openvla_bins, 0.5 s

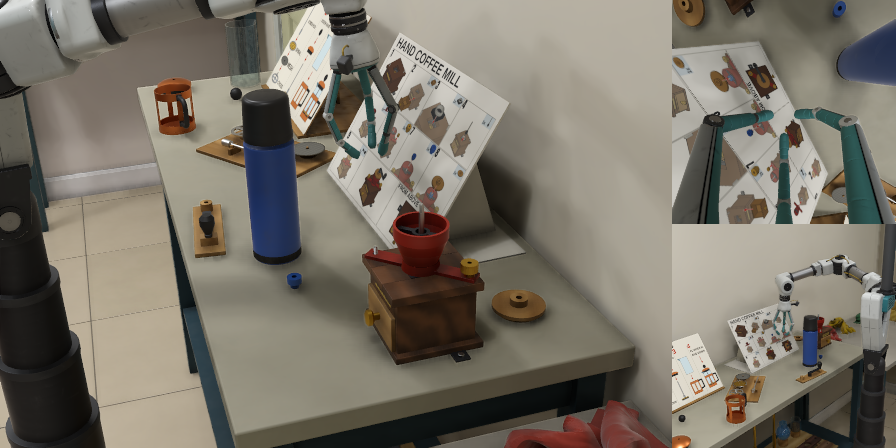R 57 -130 1496, 17 89 43, -75 -16 64, 37, tips 0 -25 199, 22 12 200, -22 13 199. Base. Camera 733, -4 -89 -46

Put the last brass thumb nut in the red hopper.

128 128 128 128 130 129 54 128 128 128 128 128 128 128 128 128 128 128 128
